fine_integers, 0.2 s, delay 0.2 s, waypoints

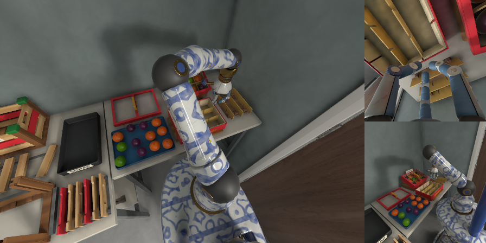R 462 -195 96, 3 2 -100, 58 -81 0, 17, tips 0 -17 147, 14 8 147, -14 8 146. Base. Head -16 56. Camera 9 132 671, 54 -15 -83, -27 -96 0
46167,-19451,9558,-29822,-9556,-615,1682,0,-1666,14668,1437,834,14680,-1360,833,14638,0,0,0,-2780,9781

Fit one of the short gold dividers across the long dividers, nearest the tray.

46500,-23488,9549,-30970,-5002,-887,1647,0,-1679,14672,1397,845,14649,-1355,814,14636,64,5,-9,-2815,9764
